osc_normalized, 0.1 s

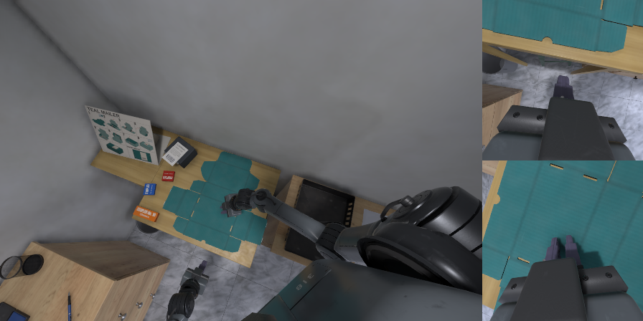R 352 -39 20, 22 44 -87, 90 -44 1, 15. L 210 170 26, 27 -42 -87, -84 -54 0, 0. Base. Head -37 69. Camera 205 -34 989, 29 -22 -93, -61 -80 0

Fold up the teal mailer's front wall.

[-0.029, 0.028, -0.003, 0.000, 0.000, 0.000, 0.66, 0.000, 0.000, 0.000, 0.000, 0.000, 0.000, 0.99, 0.000, 0.000, 0.000, 0.000, 0.000]
